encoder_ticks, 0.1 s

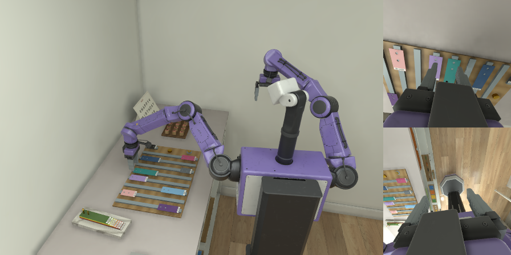R joints 146 -11 47 44 31 -132 89, 489 29 1269, 0 0 -100, 0 -100 0, 94. L joints 127 26 -65 82 63 -70 16, 311 697 927, -1 0 -100, 99 -12 -1, 47. Torso joints 729. Base. Camera -972 280 1998, 84 7 -54, 9 -100 1
3713,1923,2579,2544,2395,548,3059,94,3498,2344,1314,2982,2765,1250,2227,47,729,0,0,2048

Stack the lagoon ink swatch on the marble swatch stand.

3715,1925,2579,2550,2392,553,3056,94,3456,2348,1360,2968,2777,1278,2242,47,730,0,0,2048
